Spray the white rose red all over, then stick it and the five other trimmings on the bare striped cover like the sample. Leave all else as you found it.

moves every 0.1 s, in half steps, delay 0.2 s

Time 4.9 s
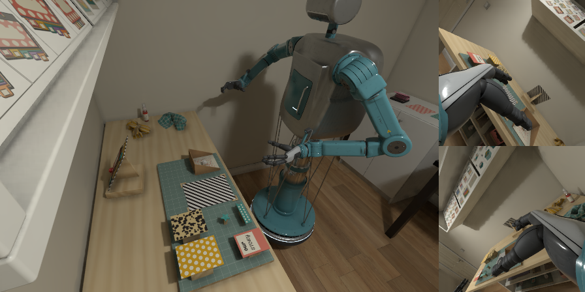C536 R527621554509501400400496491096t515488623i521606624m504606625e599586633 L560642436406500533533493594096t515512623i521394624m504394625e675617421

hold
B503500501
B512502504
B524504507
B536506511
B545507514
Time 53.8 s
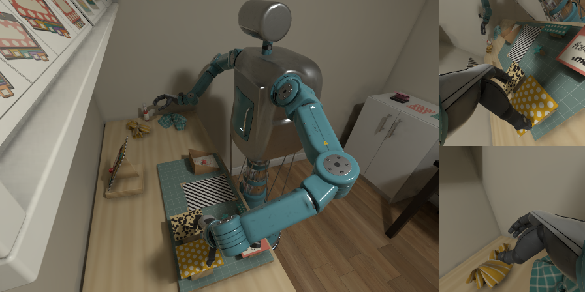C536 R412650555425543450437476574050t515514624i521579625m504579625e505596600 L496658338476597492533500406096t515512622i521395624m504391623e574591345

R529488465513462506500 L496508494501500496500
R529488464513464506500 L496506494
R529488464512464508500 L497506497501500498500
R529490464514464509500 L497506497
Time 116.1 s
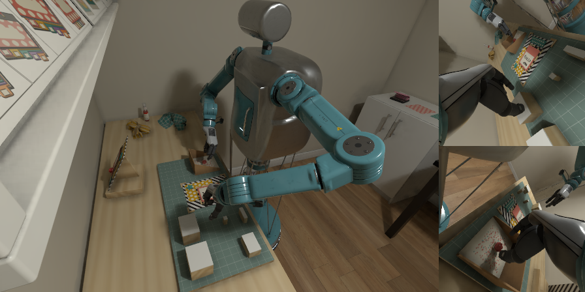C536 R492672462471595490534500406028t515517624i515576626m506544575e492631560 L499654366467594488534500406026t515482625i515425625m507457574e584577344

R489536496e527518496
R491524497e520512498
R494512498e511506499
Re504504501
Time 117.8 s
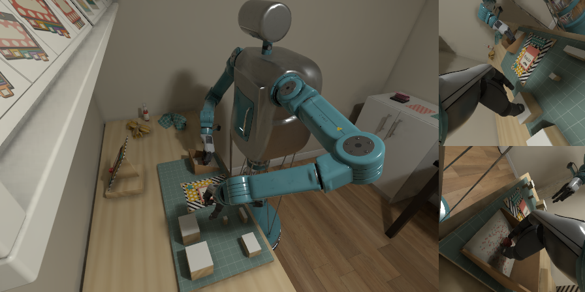C536 R489680461471595490534500406013t515526625i515564626m506544575e498635559 L499654366467594488534500406026t515482625i515425625m507457574e584577344

Rt500505499i501491498m500500497
Rt500507498i501492498m500500497
Rt501508498m500500497
Rt501507498m500500497
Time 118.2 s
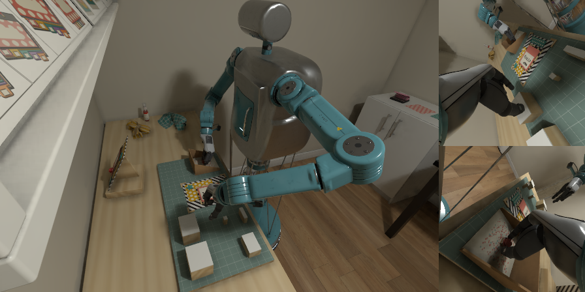C536 R489680461471595490534500406012t515526625i515562626m506544572e498635559 L499654366467594488534500406026t515482625i515425625m507457574e584577344

Rm500500497
hold
Rt501507499m500500497
hold
R500496500
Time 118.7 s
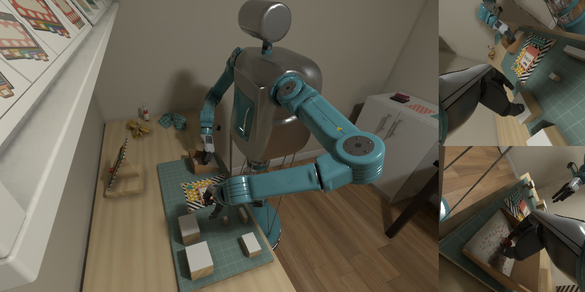C536 R489680461471595490534500406012t515526624i515562626m506544569e498635559 L499654366467594488534500406026t515482625i515425625m507457574e584577344

R500472500
R501446496
R510430476
R521428452e496520437
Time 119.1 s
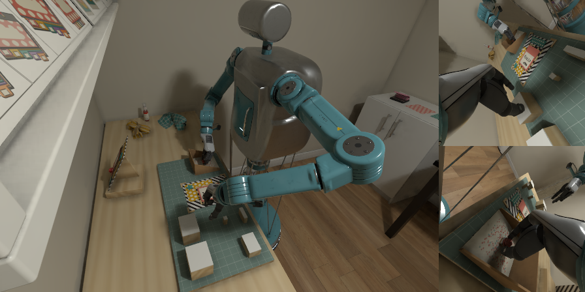C536 R489678461471595490534500406012t515526624i515562626m506544567e497635559 L499654366467594488534500406026t515482625i515425625m507457574e584577344

R529442427500500500500e504528408
R536464413e508526395
R539492405e512520396
R539516405e520514405
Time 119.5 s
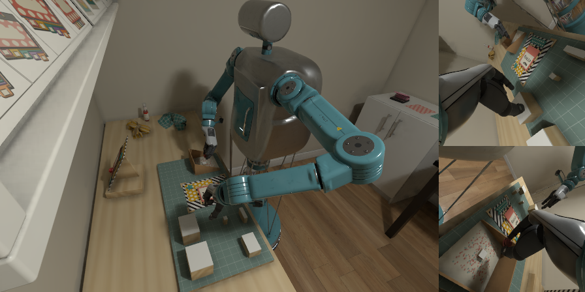C536 R493664452471595489534500406012t515526624i515562626m506544567e496638547 L499654366467594488534500406026t515482625i515425625m507457574e584577344

R539536410e528510419
R537546415e531508428
R530544432
R521536450
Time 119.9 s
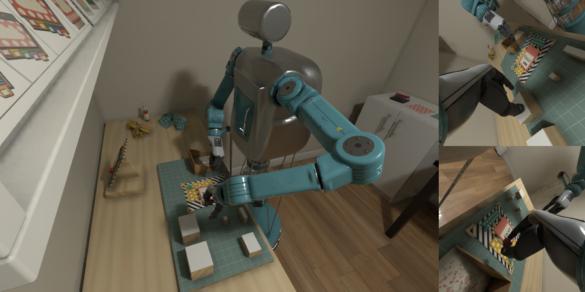C536 R502667430471595490534501406012t515526624i515562626m506544567e502641523 L499654366467594488534500406026t515482625i515425625m507457574e584577344

R512522472
hold
hold
hold
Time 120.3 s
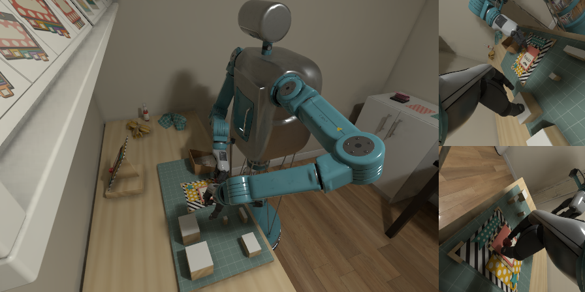C536 R506674421471595490534501406012t515526624i515562626m506544567e505642517 L499654366467594488534500406026t515482625i515425625m507457574e584577344

hold
R500512500
R501522498
R501526498
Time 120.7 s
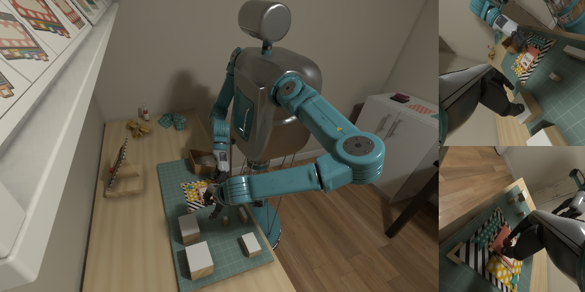C536 R506674421471595489534500406012t515526624i515562626m506544567e505642517 L499654366467594488534500406026t515482625i515425625m507457574e584577344

R501522498
R501518498
R500512500
R500506500
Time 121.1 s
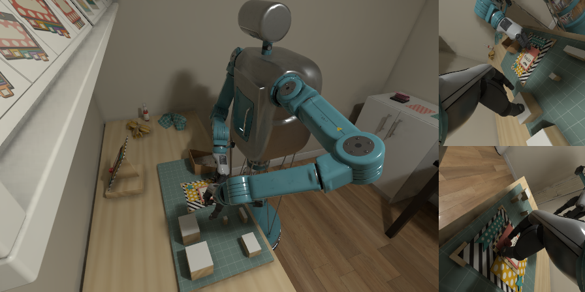C536 R506678420471595490534500406012t515526624i515562626m506544567e506642518 L499654366467594488534500406026t515482625i515425625m507457574e584577344

hold
hold
Rt500504499i500497499
Rt500501500i500501500
Rt500499500
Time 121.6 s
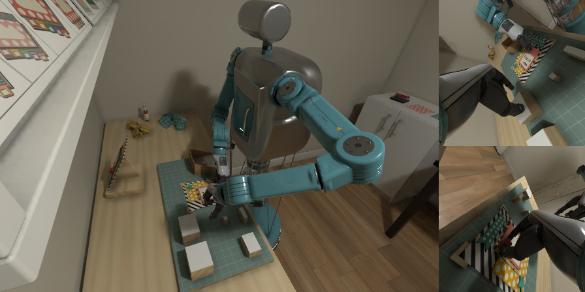C536 R506680420471595489534500406012t515526625i515562625m506544567e507643518 L499654366467594488534500406026t515482625i515425625m507457574e584577344

Rt500499500i500502500
Rt500498500i500503500
Rt501498500i500504500
Rt501492499i500513500m500500502
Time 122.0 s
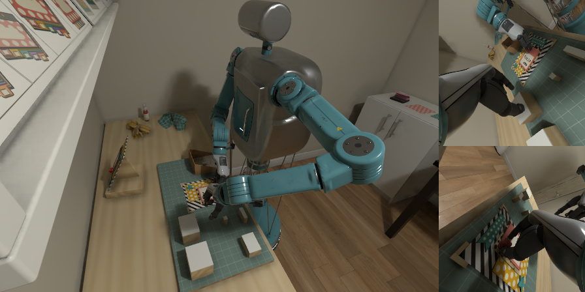C536 R506680420471595489534500406015t515524625i515562625m506544567e507643518 L499654366467594488534500406026t515482625i515425625m507457574e584577344

Rt500491499i500518500m500498504
Rt500495500i500518500
Rt499500500i500513500m500500505
R499490502502500501500t500502500
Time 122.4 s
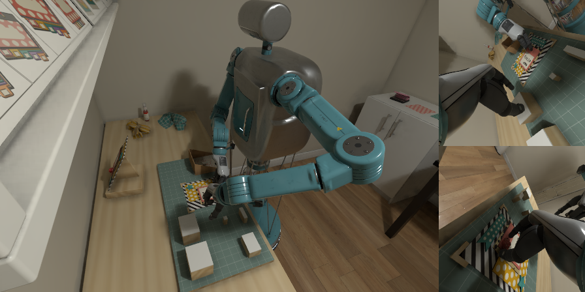C536 R506680420471595489534500406028t515516624i515575625m506543569e507643518 L499654366467594488534500406026t515482625i515425625m507457574e584577344

R499466504504500501500m500501503
R494458511511500504500i500497500e480486485
R490472522523500508500i500493500e469480479
R488492528527500509500e467480478
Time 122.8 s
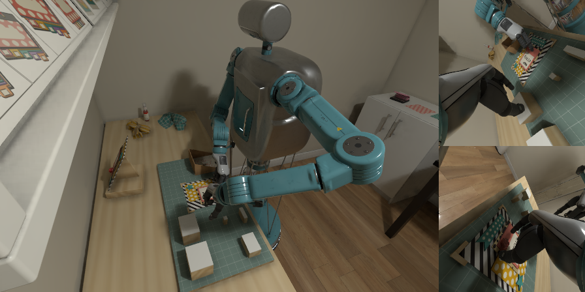C536 R506676421470595491534502406032t515517624i515584625m506543574e505641517 L499654366467594488534500406026t515482625i515425625m507457574e584577344

R490508522523500508500i500496500e474484485
R493516515513500505500e484490492
R496518505e494496498
R499518504i500499501
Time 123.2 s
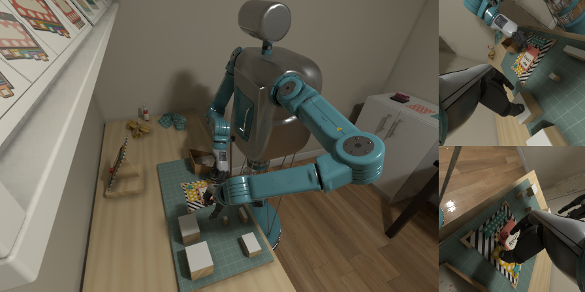C536 R503675427464593507533519408028t515517624i515577625m506543574e499638514 L499654366467594488534500406026t515482625i515425625m507457574e584577344

hold
hold
hold
Ri501502501
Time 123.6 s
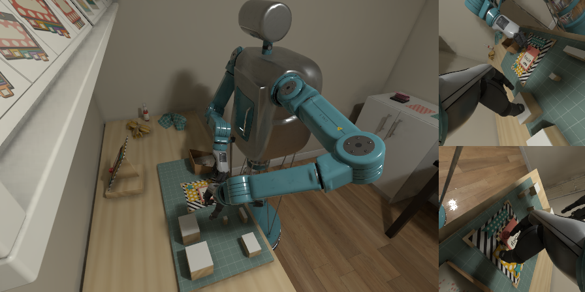C536 R504675426464593506534518408027t515517624i514575625m506543574e499638514 L499654366467594488534500406026t515482625i515425625m507457574e584577344

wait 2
R493486508t500495500i502509501
R488456517t500489500i503516500
R471432535496500499500t500488500i502515499
R457428559491500497500i499507499
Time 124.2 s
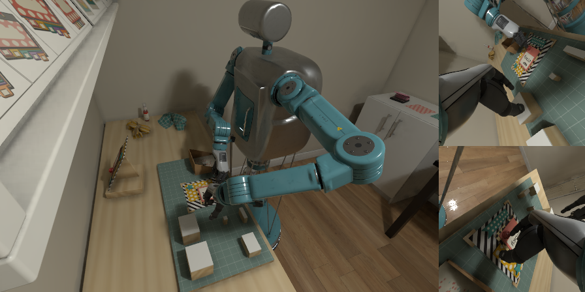C536 R503673427464593507534519408032t515515624i516581626m506543574e498637514 L499654366467594488534500406026t515482625i515425625m507457574e584577344

R444438578489500496500i498500500e459490583
R437452586486500497500e462486599
R434466589484500497500e472484613
R436476588485500495500e485480618
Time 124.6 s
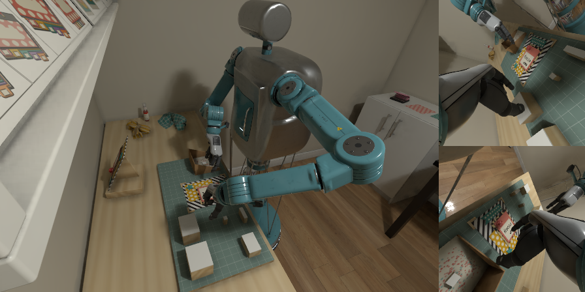C536 R495660438466594501534514407047t515505624i515591625m506543574e492636525 L499654366467594488534500406026t515482625i515425625m507457574e584577344

R443486576487500495500e494478604
R455494559490500499500e499478582
R476500534
hold
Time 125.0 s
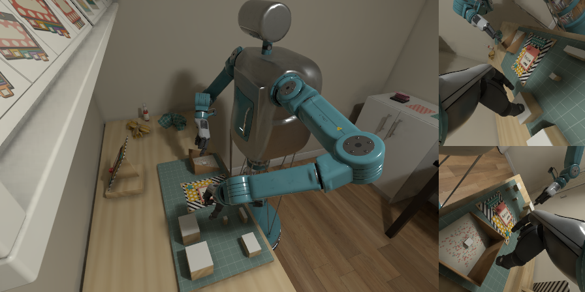C536 R482654456469595491534502406047t515504624i515589625m506543574e488632548 L499654366467594488534500406026t515482625i515425625m507457574e584577344

hold
hold
hold
hold
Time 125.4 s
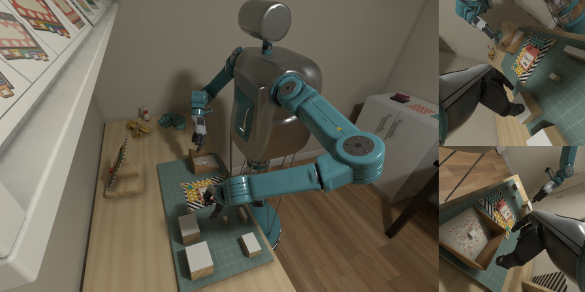C536 R479654460469594489534500406047t515504624i515589625m506543574e488631554 L499654366467594488534500406026t515482625i515425625m507457574e584577344

hold
hold
hold
hold
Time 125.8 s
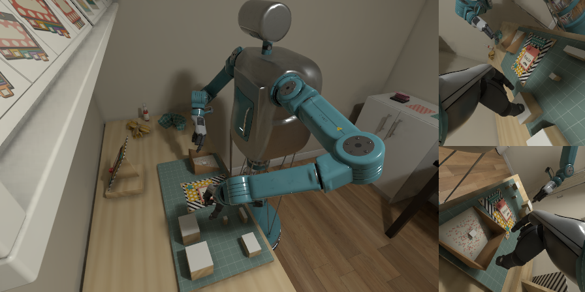C536 R479654460469594489534500406047t515504624i515589625m506543574e488631554 L499654366467594488534500406026t515482625i515425625m507457574e584577344

hold
hold
hold
hold
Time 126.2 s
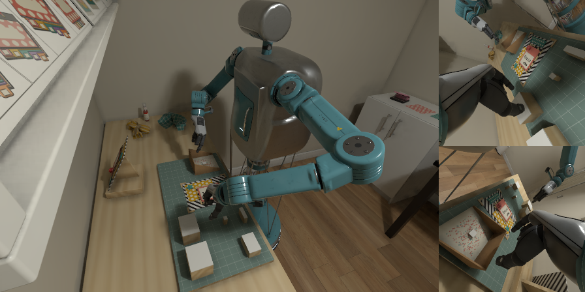C536 R479654460469594489534500406047t515504624i515589625m506543574e488631554 L499654366467594488534500406026t515482625i515425625m507457574e584577344

done
